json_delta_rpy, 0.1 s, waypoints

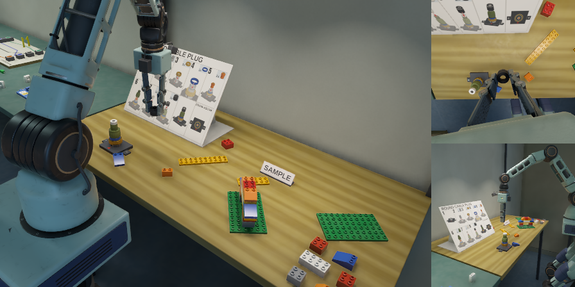R 505 199 166, 0 0 -100, 16 -99 0, 30. Base. Camera -255 -509 661, 73 45 -52, 56 -83 6

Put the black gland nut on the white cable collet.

{"arm": {"position": {"x": -14.8, "y": 25.4, "z": 0.1}, "rotation": {"roll": 0.1, "pitch": 0.1, "yaw": 6.0}, "grip": 0.17}, "base": {"forward": -0.3, "left": 0.0, "turn_left": 0.0}}
